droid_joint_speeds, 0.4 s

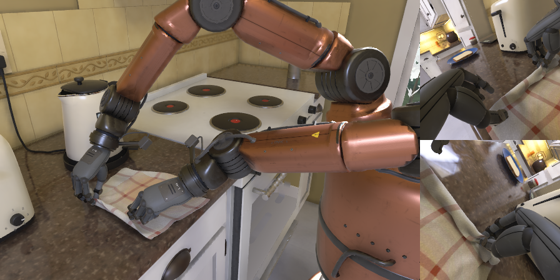R joints 41 42 -26 85 74 37 -119, 402 -598 939, 1 -6 -100, 100 0 1, 0, tips 12 37 103, 16 47 105, 3 44 104, -11 40 102. L joints -31 99 49 65 -141 43 124, 398 -452 959, 1 -55 -83, -94 29 -20, 21, tips 12 -16 104, 13 -63 105, 6 -36 62, -8 -34 55. Torso joints 202. Camera 740 -80 1353, -76 -48 -43, -53 85 0

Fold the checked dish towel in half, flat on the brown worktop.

[0.00, 0.00, 0.00, 0.00, 0.00, 0.00, 0.00, 1.00, 0.000, 0.000, 0.000, 0.000, 0.000, 0.000, 0.000, 0.000, 0.000, 0.000, 0.000, 0.000, -0.09, -0.17, 0.05, 0.45, 0.45, 0.49, -0.02, 0.82, 0.002, -0.013, 0.000, 0.000, 0.010, 0.000, 0.000, 0.000, 0.000, 0.000, 0.000, 0.000, 0.000]
